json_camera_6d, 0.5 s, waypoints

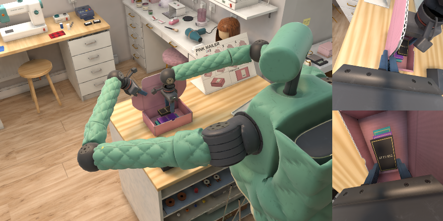R 20 -16 1844, 5 78 63, -48 -53 70, 48. L -120 -97 1807, 66 32 68, 46 54 -70, 2. Base. Camera 1251, -4 -78 -63
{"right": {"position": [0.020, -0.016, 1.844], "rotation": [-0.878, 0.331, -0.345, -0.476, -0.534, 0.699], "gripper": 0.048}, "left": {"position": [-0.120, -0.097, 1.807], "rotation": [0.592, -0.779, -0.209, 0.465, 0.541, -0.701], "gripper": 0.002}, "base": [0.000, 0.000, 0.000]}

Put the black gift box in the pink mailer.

{"right": {"position": [0.023, 0.016, 1.872], "rotation": [-0.883, 0.324, -0.339, -0.467, -0.538, 0.702], "gripper": 0.066}, "left": {"position": [-0.119, -0.096, 1.808], "rotation": [0.595, -0.777, -0.206, 0.463, 0.541, -0.702], "gripper": 0.000}, "base": [0.000, 0.000, 0.000]}
